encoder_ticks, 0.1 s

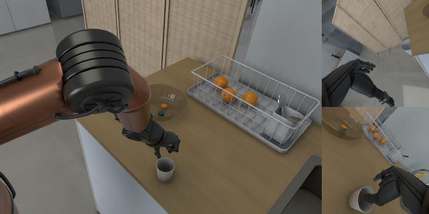R joints 86 37 31 115 -149 29 127, 289 -583 99, 0 -1 -100, 56 -83 1, 25, tips 13 13 104, 12 66 105, 5 37 61, -8 34 54. L joints -51 29 -21 125 100 -25 -78, 429 -10 288, 0 0 -100, -100 0 0, 81, tips 13 10 103, 18 -89 104, 3 -89 105, -11 -90 102. Torso joints 255. Camera -236 -549 741, 76 -1 -65, 2 -100 5
3021,2468,2397,3361,353,2382,3490,25,13,13,104,12,66,105,5,37,61,-8,34,54,1465,2378,1804,3469,3181,1767,1160,81,13,10,103,18,-89,104,3,-89,105,-11,-90,102,255

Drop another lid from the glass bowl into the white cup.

2917,2475,2362,3304,477,2380,3425,26,13,14,104,12,66,105,5,37,63,-8,34,55,1465,2378,1804,3469,3181,1767,1160,81,13,10,103,18,-89,104,3,-89,105,-11,-90,102,255
